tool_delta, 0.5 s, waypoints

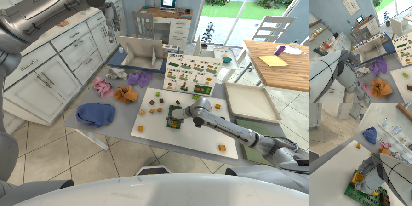R 135 668 323, 0 100 0, -98 0 21, 26, tips 15 31 133, 26 72 135, 7 73 135, -11 47 60. L -180 209 549, 0 100 0, 6 0 -100, 104, tips 9 10 133, 25 -112 135, 6 -113 135, -11 -113 131. Base. Camera 724, 0 80 59, 100 0 0

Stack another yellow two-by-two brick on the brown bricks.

R500500503500500500502t500499500i500501500m500501500r500499500 L501499501 B500500500
